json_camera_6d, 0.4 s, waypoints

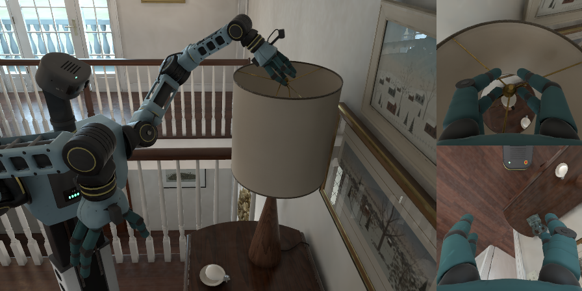R -208 195 646, -1 86 51, 68 -37 64, 112, tips 19 -66 131, 19 66 131, -19 66 131, -19 -66 131. L 229 -228 1085, 73 66 17, -25 49 -83, 24, tips 19 20 131, 19 -20 131, -19 -20 131, -19 23 131. Camera 1973, 1 -86 -51
{"right": {"position": [-0.208, 0.195, 0.646], "rotation": [-0.734, -0.354, 0.579, 0.679, -0.366, 0.636], "gripper": 0.112, "thumb": [0.019, -0.066, 0.131], "index": [0.019, 0.066, 0.131], "middle": [-0.019, 0.066, 0.131], "ring": [-0.019, -0.066, 0.131]}, "left": {"position": [0.229, -0.228, 1.085], "rotation": [0.633, -0.566, -0.528, -0.254, 0.492, -0.833], "gripper": 0.024, "thumb": [0.019, 0.020, 0.131], "index": [0.019, -0.020, 0.131], "middle": [-0.019, -0.020, 0.131], "ring": [-0.019, 0.023, 0.131]}}

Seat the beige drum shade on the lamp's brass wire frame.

{"right": {"position": [-0.209, 0.194, 0.646], "rotation": [-0.734, -0.353, 0.580, 0.679, -0.367, 0.636], "gripper": 0.112, "thumb": [0.019, -0.066, 0.131], "index": [0.019, 0.066, 0.131], "middle": [-0.019, 0.066, 0.131], "ring": [-0.019, -0.066, 0.131]}, "left": {"position": [0.228, -0.232, 1.083], "rotation": [0.623, -0.573, -0.532, -0.254, 0.495, -0.831], "gripper": 0.024, "thumb": [0.019, 0.020, 0.132], "index": [0.019, -0.020, 0.131], "middle": [-0.019, -0.021, 0.131], "ring": [-0.019, 0.021, 0.131]}}
